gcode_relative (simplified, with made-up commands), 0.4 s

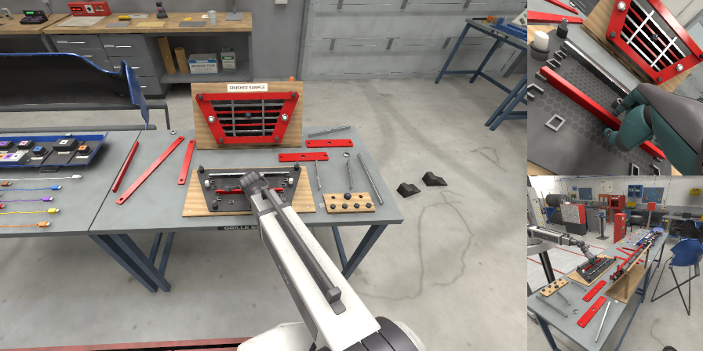R 672 192 28, 6 0 -100, 100 -3 6, 8, tips 15 28 122, 15 69 123, 6 34 83, -8 30 73, -18 31 65. Base. Head -3 47. Camera 33 168 803, 68 -4 -73, -5 -100 0

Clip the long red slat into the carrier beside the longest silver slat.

G91 G1 X4.8 Y8.4 Z33.7 A-0.1 B0.4 C4.3 S6.4
M100 (thumb) 0.4 1.2 0.0
M100 (index) 0.2 -2.1 -0.1
M100 (middle) -0.3 1.6 2.5
M100 (ring) -1.0 0.9 2.8
M100 (little) -0.3 0.8 1.5
